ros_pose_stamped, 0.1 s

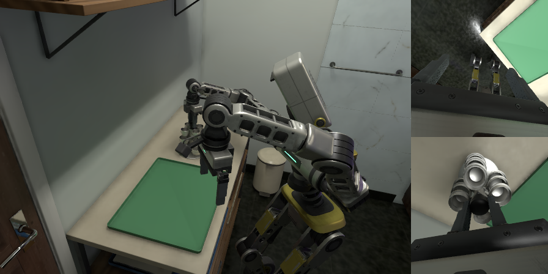R 326 -539 177, 0 0 -100, -23 97 0, 32. L 495 177 402, 0 0 -100, 0 -100 0, 110. Base. Camera 706 674 869, -30 -80 -52, -94 33 5
right_pose: {position: {x: 0.3259, y: -0.5391, z: 0.1768}, orientation: {x: 0.118, y: -0.993, z: -0.002, w: 0.001}}
right_gripper: {position: 0.0323}
left_pose: {position: {x: 0.4945, y: 0.1768, z: 0.4019}, orientation: {x: 1.000, y: 0.000, z: 0.000, w: 0.001}}
left_gripper: {position: 0.1100}
base: {forward: 0.0000, left: 0.0000, turn_left: 0.000}

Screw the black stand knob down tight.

right_pose: {position: {x: 0.3252, y: -0.5398, z: 0.1749}, orientation: {x: 0.118, y: -0.993, z: -0.002, w: 0.001}}
right_gripper: {position: 0.0425}
left_pose: {position: {x: 0.4945, y: 0.1763, z: 0.4019}, orientation: {x: 1.000, y: 0.000, z: 0.000, w: 0.000}}
base: {forward: -0.0001, left: 0.0000, turn_left: 0.000}
